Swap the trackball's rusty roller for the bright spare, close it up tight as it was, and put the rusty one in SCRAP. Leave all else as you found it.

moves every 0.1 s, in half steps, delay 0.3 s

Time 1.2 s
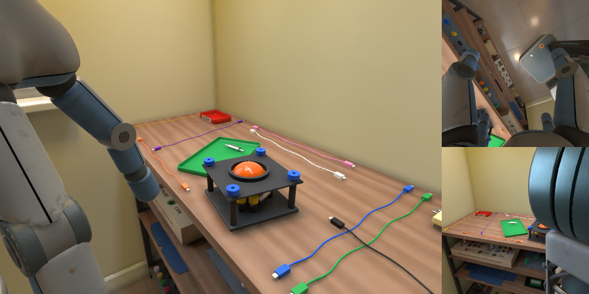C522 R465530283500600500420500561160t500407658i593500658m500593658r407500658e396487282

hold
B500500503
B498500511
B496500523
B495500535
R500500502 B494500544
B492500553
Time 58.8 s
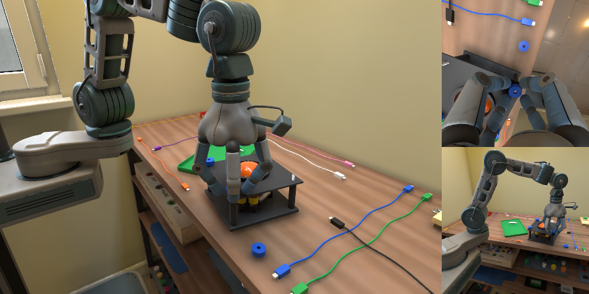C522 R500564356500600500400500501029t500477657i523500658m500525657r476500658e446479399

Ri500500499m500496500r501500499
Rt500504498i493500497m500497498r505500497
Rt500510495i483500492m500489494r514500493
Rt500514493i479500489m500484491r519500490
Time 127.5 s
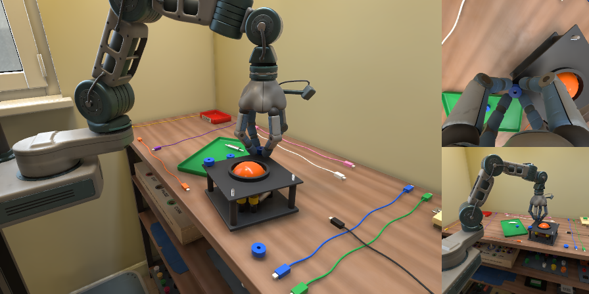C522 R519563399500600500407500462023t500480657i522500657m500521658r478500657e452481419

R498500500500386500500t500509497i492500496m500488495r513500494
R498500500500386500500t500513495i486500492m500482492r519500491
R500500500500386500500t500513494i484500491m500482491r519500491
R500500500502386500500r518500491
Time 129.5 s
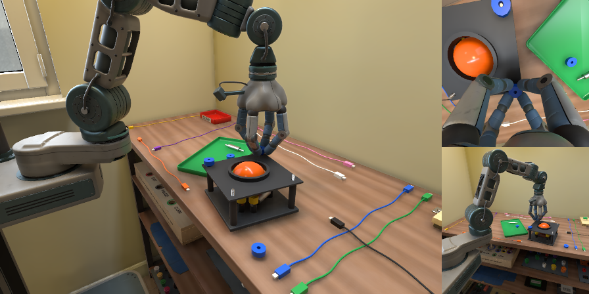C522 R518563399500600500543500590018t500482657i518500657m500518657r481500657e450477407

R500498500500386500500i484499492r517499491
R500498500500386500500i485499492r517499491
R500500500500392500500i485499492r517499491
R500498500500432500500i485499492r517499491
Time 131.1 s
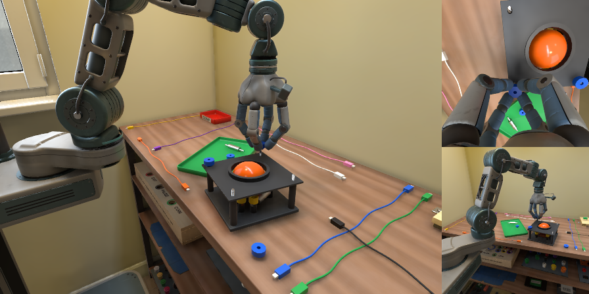C522 R518559399500600500412500548018t500482657i518500656m500518657r481500657e449477402

R472512536500574500500i484498491r517498491
R472514538500574500500i484498491r517498491
R472514538500574502500i485498492r517498491
R472516536500574502500i485498492r517498491
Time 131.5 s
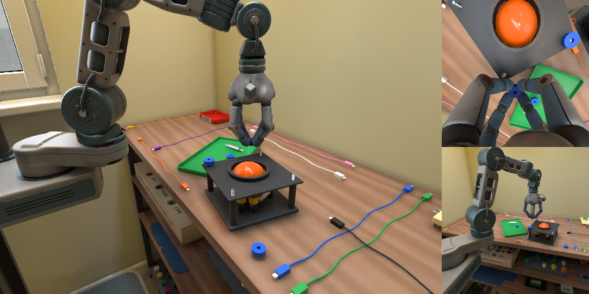C522 R513560406500600500445500584018t500482657i518500656m500518657r481500657e444475406

R472516536500574500500i485498492r517498491
R472516536500574500500i485498492r517498491
R472516536500574500500i485497492r517497491
R472518536500574502500i485497492r517497491
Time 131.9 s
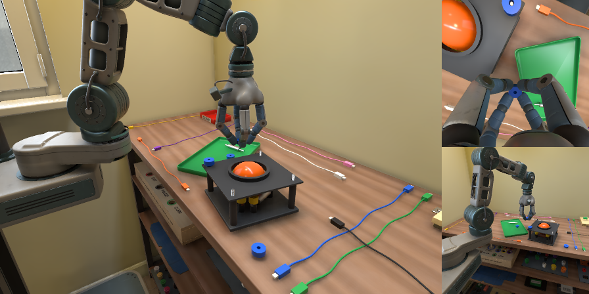C522 R507564414500600500497500600018t500482657i518500656m500518657r481500657e440473412

R474518537500574500500i485497492r517497491
R472518538500574500500i485497492r517497491
R472520538500574500500i485497492r517497491
R472520536500574502500i485497492m499483491r517497491
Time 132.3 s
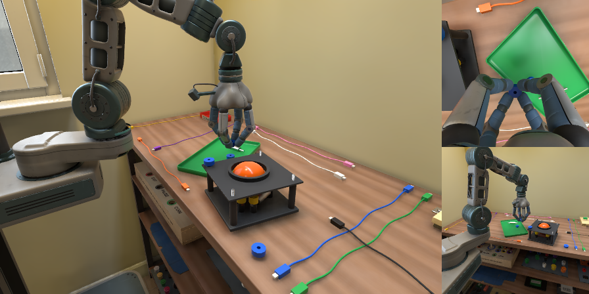C522 R501567422500600500549500587018t500482657i518500656m500518657r481500657e436472417

R472522536500576500500i485497492m499483491r517497491
R472522536500576500500i485497492r517497491
R472524536500574500500t500512494i485497492r517497491
R474526535500570500500i485497492r517497491
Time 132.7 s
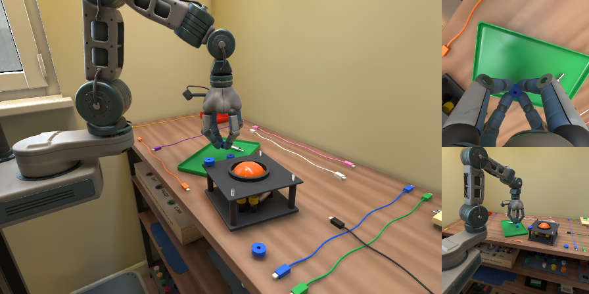C522 R495572430500600500587500549018t500482657i518500656m500518657r481500657e433472423

R479528528500558500500i485497492r517497491
R485528519500542500500i485497492r517497491
R492526510500522500500i485497492m499484492r517497491
R496522503i485497492m499484492r517497491
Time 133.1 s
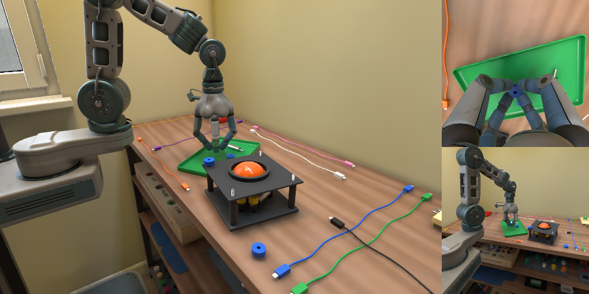C522 R490577437500600500600500499018t500482657i518500656m500518657r481500657e430472429

R500512500i485497492m499484492r517497491
Ri485497492m499484492r517497491
Ri485497492m499484492r517497491
Ri485497492m499484492r517497491
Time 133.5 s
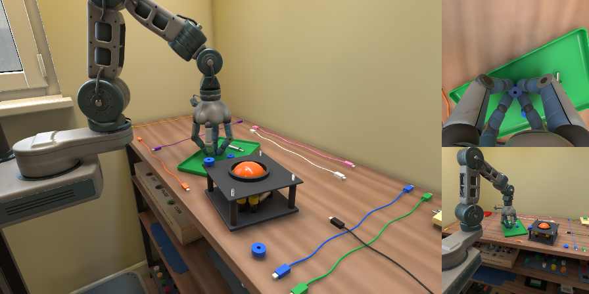C522 R488582439500600500599500485018t500482657i518500656m500518657r481500657e432472432

Rt500509496i488498494m499488494r513498494
Rt500503499i496499498m500496498r505499498
Rt500499500i501500500m500501500r499500500
Rt500497500i503500500m500503500r497500500
Rt500495500i505500500m500505500r495500500
Rt500490499i510500500m500510499r490500499
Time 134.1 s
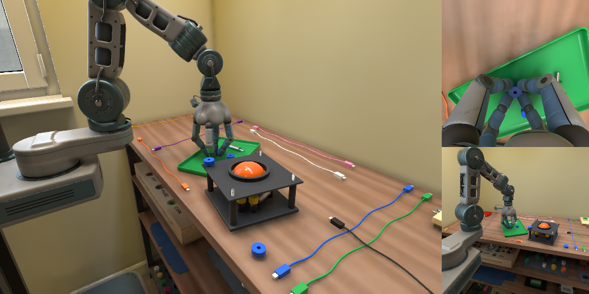C522 R488582439500600500599500485019t500481657i518500656m500519657r481500658e432473432

Rt500492500i508500501m500508500r492500500
Rr495500500
Rr499500500
R500490500
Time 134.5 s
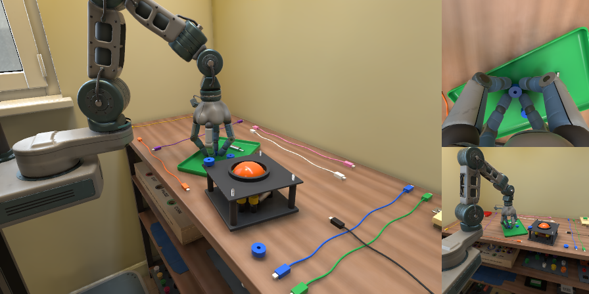C522 R488582439500600500599500485030t500475657i524500657m500525657r475500657e432473432

R500478498500502500500
R499462492500512500500
R499450482500526500500
R500452469500546500500
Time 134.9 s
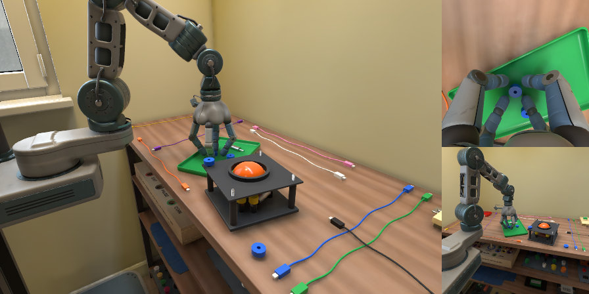C522 R488582439500600500599500485040t500470657i529500657m500529657r470500657e431472432

R500462459500564500500
R500472455500572502500
R499474453500572502500
R501476453500570500500
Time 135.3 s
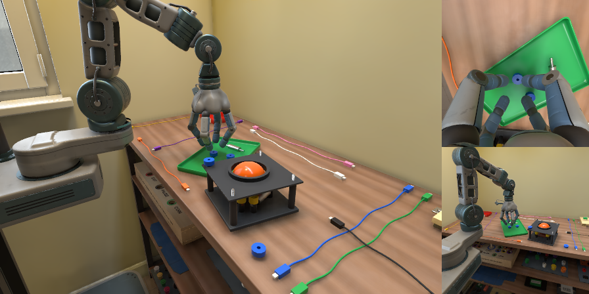C522 R488574436501600500596500472040t500470657i529500657m500529657r471500657e425471431

R499480453500570500500
R499482453498572500500
R499482453498572500500
R500484455500570500500
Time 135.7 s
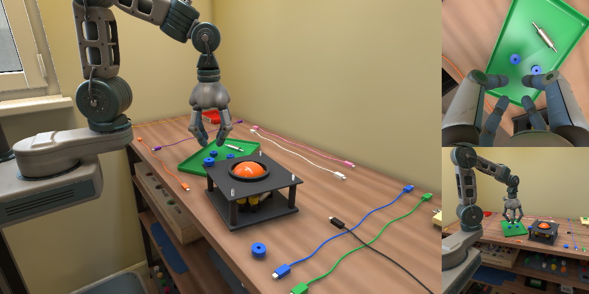C522 R488567426500600500565500424040t500470657i529500657m500529657r471500657e423471430

R501484453500570500500
R499484453500572500500
R499486453500572500500
R500486455500572500500
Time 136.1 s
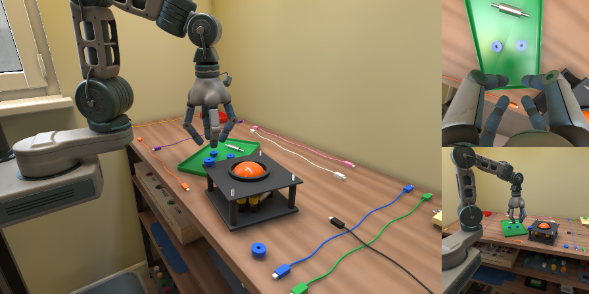C522 R488563416500600500518500402040t500470657i529500657m500529657r471500657e422471429

R501488453498570500500
R501488453498570500500
R499490453500572500500
R499490453500572500500
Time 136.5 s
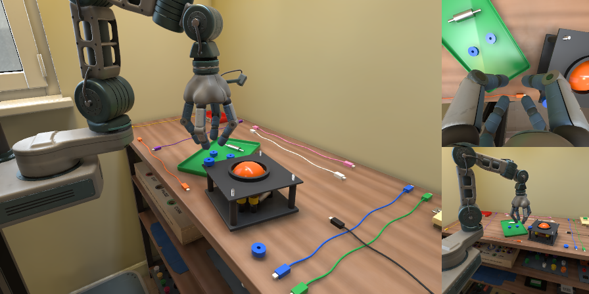C522 R488560406500600501465501406040t500470657i529500657m500529657r471500657e423471428

R500492455500570500500
R500496457500568500500
R499498460500562500500
R498502470500546500500
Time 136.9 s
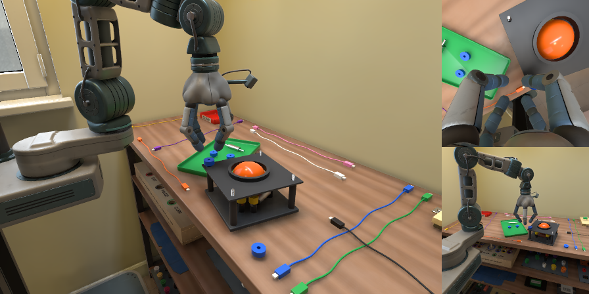C522 R488557396500600500423500436040t500470657i529500657m500529657r471500657e425471425

R501506482500528500500
R500504492498514500500
hold
R500500502
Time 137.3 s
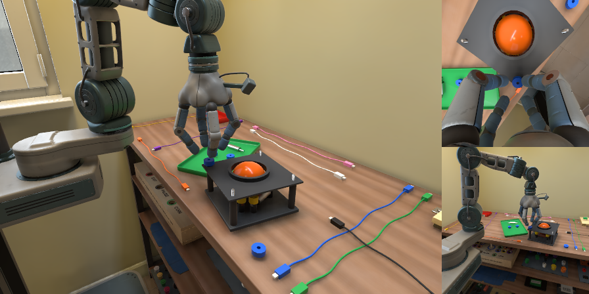C522 R488557388500600500404500472040t500470657i529500657m500529657r471500657e428472422

hold
hold
hold
R500512500
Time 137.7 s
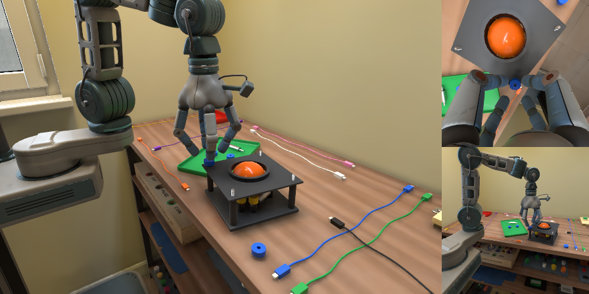C522 R488557387500600500402500481040t500470657i529500657m500529657r471500657e428472422

R500524500
R500532500
R500528500
R500518500
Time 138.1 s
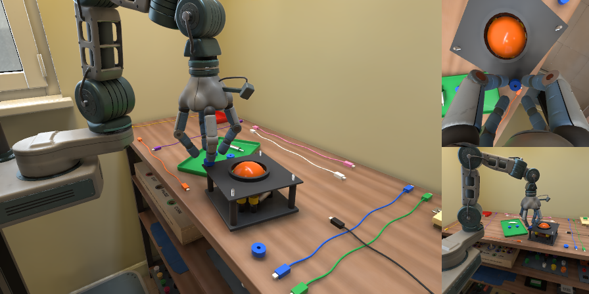C522 R488559387500600500402500481040t500470657i529500657m500529657r471500657e429472422

hold
hold
hold
Rt500505500i495500500m500495500r505500500
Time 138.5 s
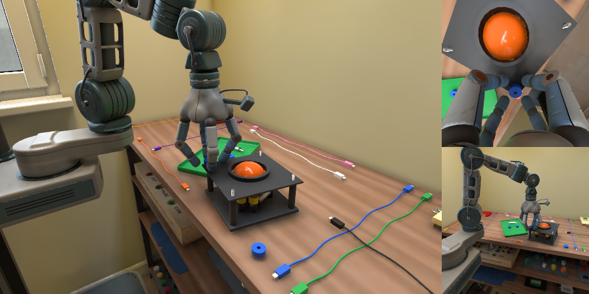C522 R488564387500600500402500481040t500470657i529500657m500529657r471500657e430472421

hold
Rt500505500i495500500m500495500r505500500
Rt500505500i495500500m500495500r505500500
Rt500505500i495500500m500495500r505500500
Rt500505500i495500500m500495500r505500500
